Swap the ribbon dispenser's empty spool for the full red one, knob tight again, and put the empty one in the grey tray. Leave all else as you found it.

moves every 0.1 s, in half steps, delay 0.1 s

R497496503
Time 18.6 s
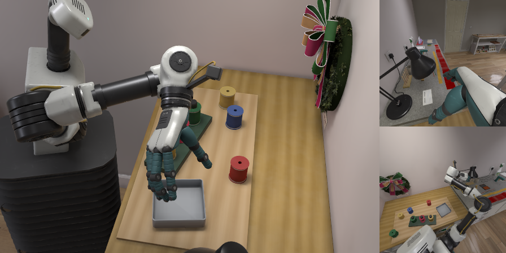C543 R506659390541580456438489423096t515488623i521606624m504606625r487607622l472604602e425651425

hold
Ri501500500r500489501l500498501
Ri502500500m501500500r500458494l502476507
Rm502500500r502437467l506446496
Rm502500500r503451448l507440468
Ri501500500l505464455
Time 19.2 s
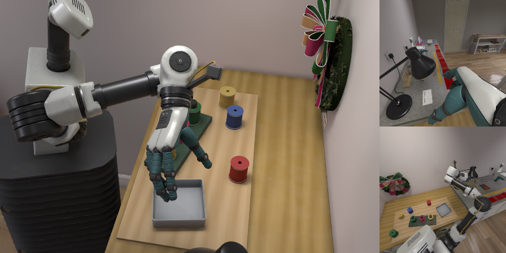C543 R506659390541580456438489423096t515488623i523605624m505606625r488560612l475574609e425651425

Rl501490466
Rl500501485
Rr500500498l500501496
R496494502r500501496l500501497
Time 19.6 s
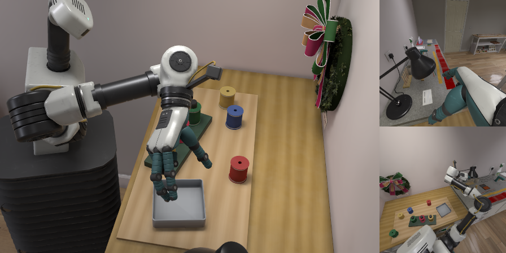C543 R506659390541580456438489423096t515488623i524605624m506606625r490539570l478538562e425651425

R496484502r500501496e500494494
R494472500r500500498e497480494
R493460502r500500499e496464496
R494456503e496456496
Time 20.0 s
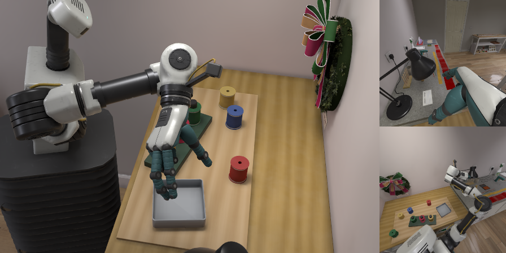C543 R506656390541580456438489423096t515488623i524605624m506606625r490540566l478539560e425648425

R496448504500500497500e497448500
R497440503e497442506
R499440501e499444507
R499446501e500448503
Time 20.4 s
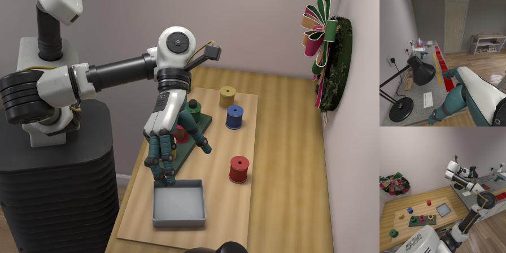C543 R505646390542579456437490423096t515488623i524605624m506606625r490540566l478539559e423637426

R500452503e500452500
R500454503e500452500
R500456503e501454499
R499454504e500454500
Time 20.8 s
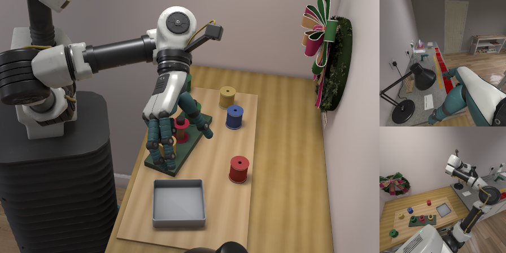C543 R505637390542579456437490423096t515488623i524605624m506606625r490540566l478539559e423627428

R499454504e500454500
R499454504e501456499
R500454503e501456499
R500456503e503456497
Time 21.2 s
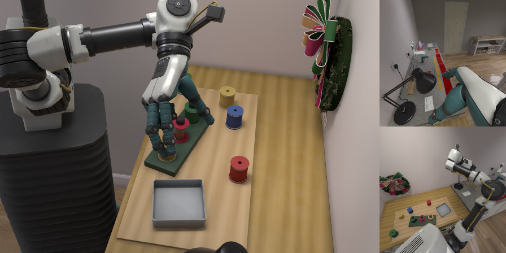C543 R505628390542579456437490423096t515488623i524605624m506606625r490540566l478539559e422617429

R500454503e503454497
R500452503e503454497
R500450503499500501500e503454500
R502456504e503458497
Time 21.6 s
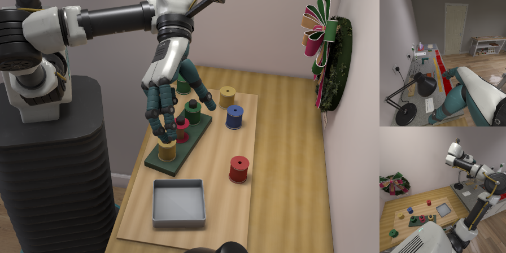C543 R505619390542579456437490423096t515488623i524605624m506606625r490540566l478539559e422607429

R502456504e503458497
R502458504e501458496
R500454503e503456497
R502456504e503458497
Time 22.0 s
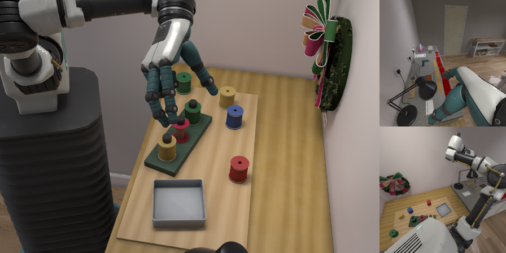C543 R505611390542579455437489423096t515488623i524605624m506606625r490540566l478539559e422598430

R502454504e503458497
R502458504e503460494
R500464503e501464487
R500476503e501476487
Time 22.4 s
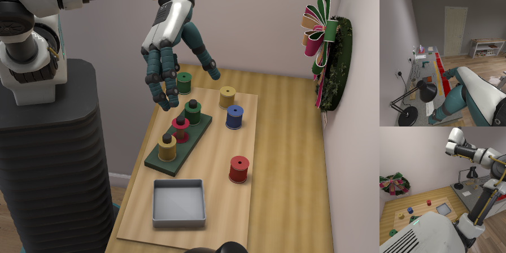C543 R506602390541579455437489423096t515488623i524605624m506606625r490540566l478539559e423588430

R500488503e501490490
R500496503501500501500
hold
hold
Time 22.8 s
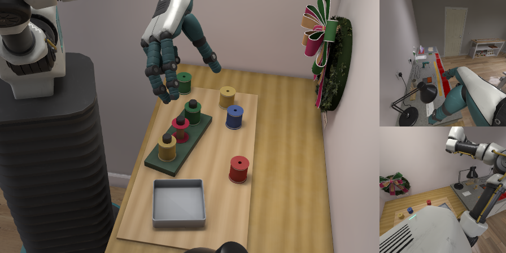C543 R506600390541579455438489423096t515488623i524605624m506606625r490540566l478539559e423585429

hold
hold
hold
B497498504
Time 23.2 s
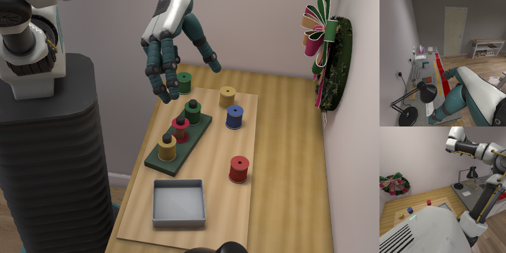C543 R506600390541580456437489423096t515488623i524605624m506606625r490540566l478539559e423585430

R500496503 B492495510
B486492517
B481488523
B477485529
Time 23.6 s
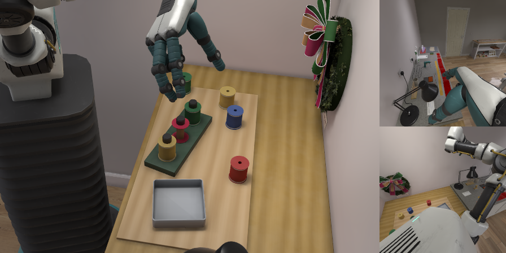C543 R508600391542580457440489421096t515488623i524605624m506606625r490540566l478539559e423585428

B473482534
B469480540
B466477544
B463476547
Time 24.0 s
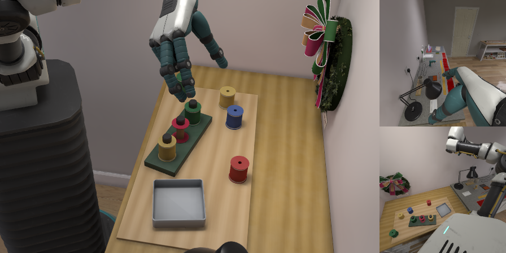C543 R511600393547580462448489415096t515488623i524605624m506606625r490540566l478539559e423585421

B461474550
B460473552
B459472553
B458472553
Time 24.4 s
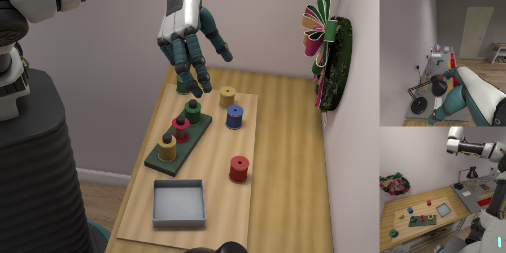C543 R514600396551580468459489409096t515488623i524605624m506606625r490540566l478539559e424585412

B459473552
B460473552
B462475549
B464476547
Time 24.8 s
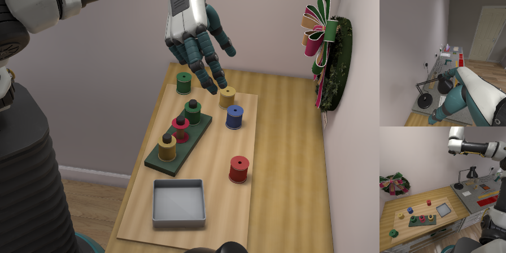C543 R519600400556580477475489404096t515488623i524605624m506606625r490540566l478539559e427585403

B467478542
B470480538
B474483533
B479486527
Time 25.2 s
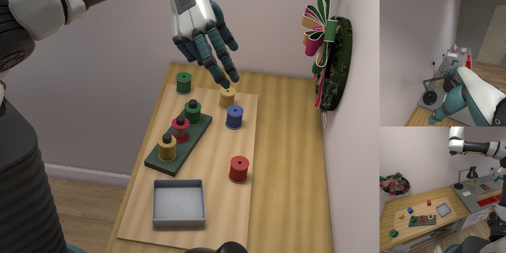C543 R521600403558580483486489402096t515488623i524605624m506606625r490540566l478539559e430585395

B483489521
B488493515
B493496509
hold
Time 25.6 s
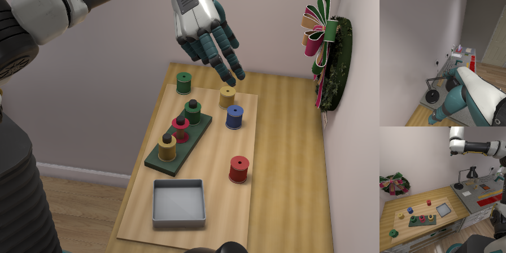C543 R523600405559580487492489401096t515488623i524605624m506606625r490540566l478539559e432584392

hold
hold
hold
hold
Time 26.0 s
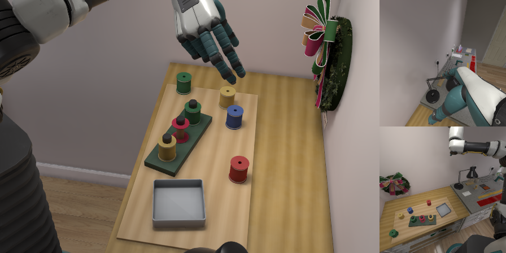C543 R523600406559580487493489401096t515488623i524605624m506606625r490540566l478539559e432584391

hold
hold
hold
hold
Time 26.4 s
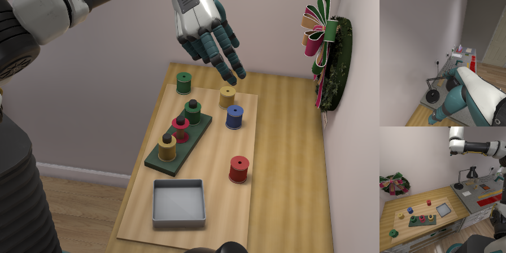C543 R523600406559580487493489401096t515488623i524605624m506606625r490540566l478539559e432585391

R497508506500498503500t500504501i500494501m500495500
R496522507499494504500t500512501i500485501m500488500
R495548512499490510500t500512501i500486501m500488500
R493568516498486514500t500513500i500489500m500488500
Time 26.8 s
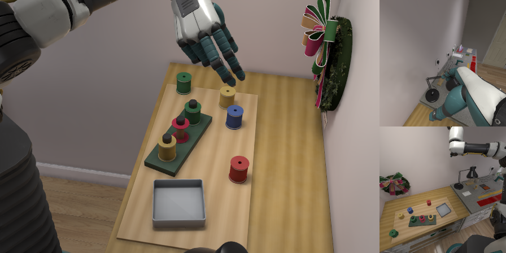C543 R523603407558581488495489401084t515496624i524594626m506598625r490540566l478539559e433585390

R494588521498482520500t500512500i500489500m500488500
R494598524498480520500t500513500i500490500m500488500
R492604526496480521500t500506500i500499500m500498500
R492606526496478521500t501520498i499492499m500492499r500501498l501500498
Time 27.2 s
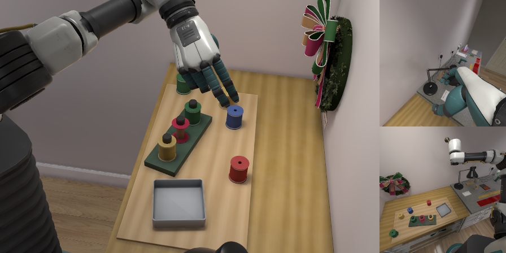C543 R522619410549587493507488401058t515510624i524582626m506584625r490540566l478539559e437593384

R492604526498478523500t500503500i500497500m500497500r500501500l501500500
R492604526498478523500t501518497i499488499m500488498r500500498l500500499
R492606526498478523500t499493500i501502500m500500501r500500501l500500501
R492604526496480521500t499492501m500502501
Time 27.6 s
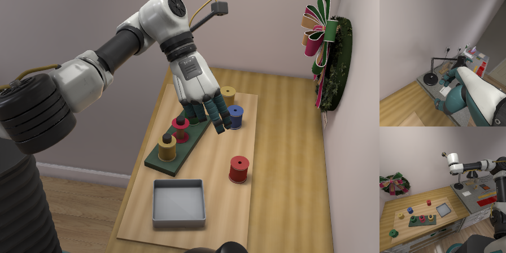C543 R520643415535594498526488404033t516526623i523573625m506575624r490540565l479539558e445607377

R494596524498480520500
R494582521498484517500i500502500
R493560516499488513500
R495536512497492509500
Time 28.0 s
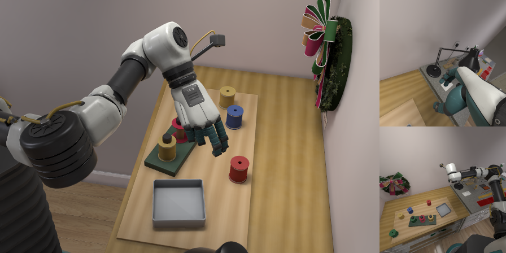C543 R518662419522597500539491408049t515515625i524579625m506579626r490540566l479539559e453623374

R496514507
R499502504
hold
hold
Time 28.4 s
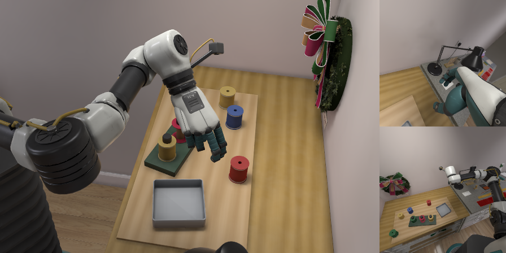C543 R518666420520598500541492409050t515514625i524579625m506579626r490540566l479539559e454626374

hold
R499496504
R497494506
R497492506
R497494506
hold
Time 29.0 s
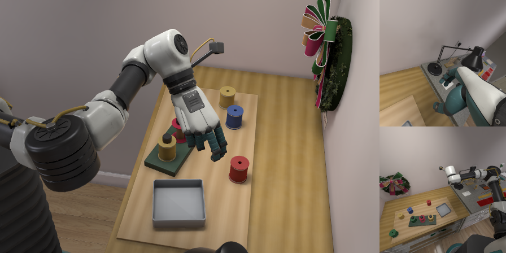C543 R518666420520598500541492409050t515514625i524579625m506579626r490540566l479539559e454625375

hold
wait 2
R500498503501500501500
R503500503503498500500
R507504504503496500500
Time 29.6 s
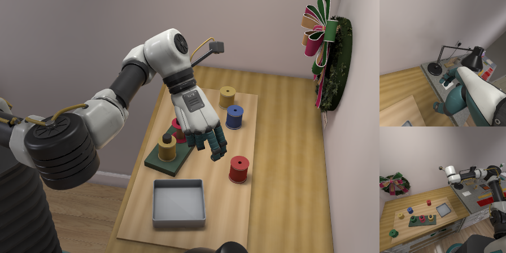C543 R518666420520598500541492409050t515514625i524579625m506579626r490540566l479539559e454624375

R510508504504496501500
R512512505504496501500
R513514507507494501500
R514518505508494500500
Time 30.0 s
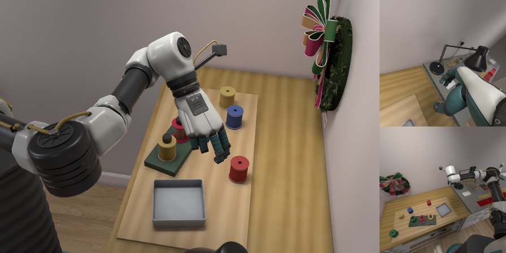C543 R520668421519598503544495410050t515514625i524579625m506579626r490540566l479539559e454628374

R517522505508494500500
R519528506508492500500
R522530509508492500500
R522534512510492501500
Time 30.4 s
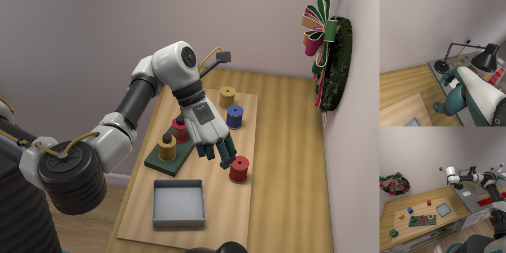C543 R523673421518598510548500412050t515514625i524579625m506579626r490540566l479539559e456640373

R520536513510490501500
R520542516510490501500
R519548521510490501500e505586521
R519552521507490501500e501578523
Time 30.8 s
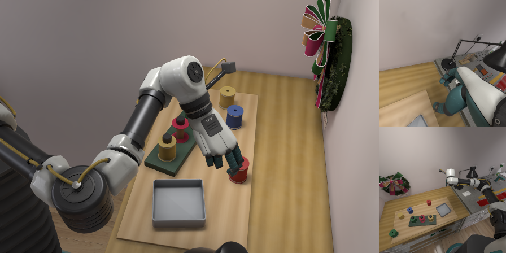C543 R527680424516597518553507416050t515514625i524579625m506579626r490540566l479539559e458657375

R515554528509488503500e501592534
R514556532509488503500e497590541
R510562539509488503500
R507564542506490503500
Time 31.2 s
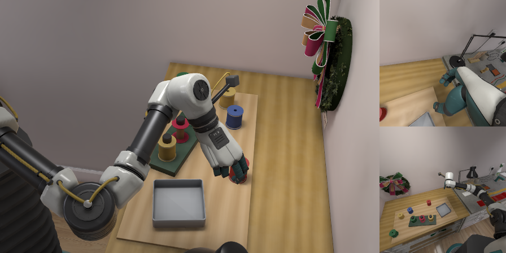C543 R531692428512596525560513421050t515514625i524579625m506579626r490540566l479539559e458673381

R502566548506488503500
R500564552504490504500
R499562554504494504500
R500558555504502504500
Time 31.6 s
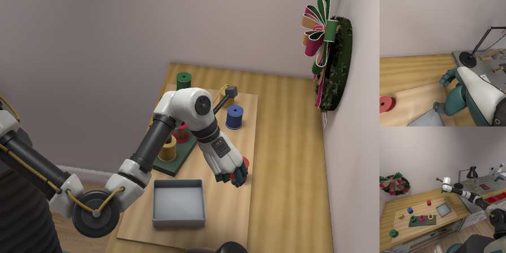C543 R532705437508595530565518426050t515514625i524579625m506579626r490540566l479539559e457691393

R505554554503510503500
R506552555502516504500
R501550561502518507500
R494544568499518507500
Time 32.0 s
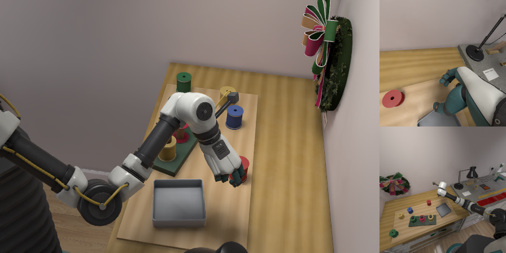C543 R533715447506595532562521425050t515514625i524579625m506579626r490540566l479539559e454703413

R486536577496516507500
R477530586493512507500
R471522593492508509500
R465516596489504509500
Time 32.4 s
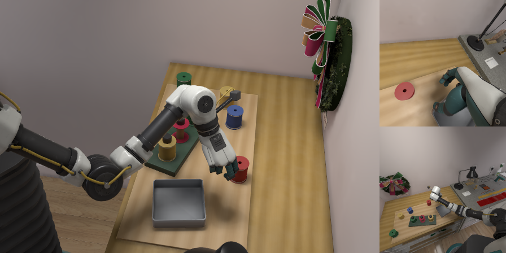C543 R532725461504595530552523418050t515514625i524579625m506579626r490540566l479539559e451707435

R461506598488502508500
R455498595487498505500
R452488595486496503500
R451482594485494502500
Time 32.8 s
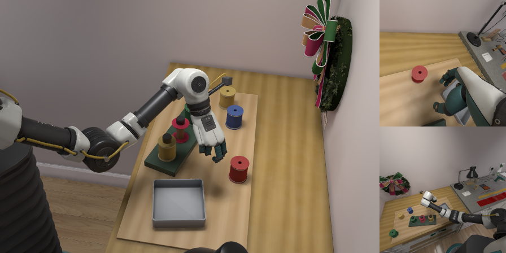C543 R524728482499598521549519415050t515514625i524579625m506579626r490540566l479539559e446705456

R452476589486494500500
R450474582487492499500
R453470574487492499500
R456470568490492499500
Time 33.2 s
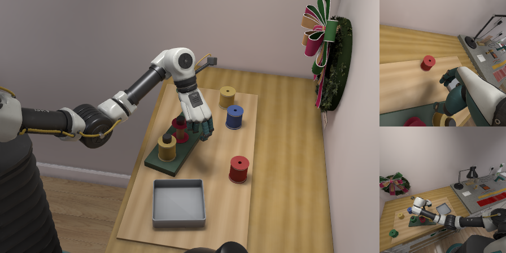C543 R515724499498599511552511415050t515514625i524579625m506579626r490540566l479539559e439699472

R460470561490492499500
R464472551491492497500
R468472544491492497500
R473476535494494497500
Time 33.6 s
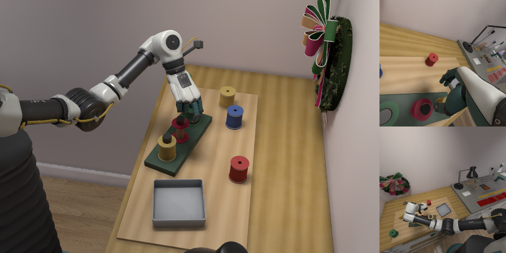C543 R507719511498600504557504418050t515514625i524579625m506579626r490540566l479539559e434694482

R478482526496496499500
R484486518497498497500
hold
R494494503
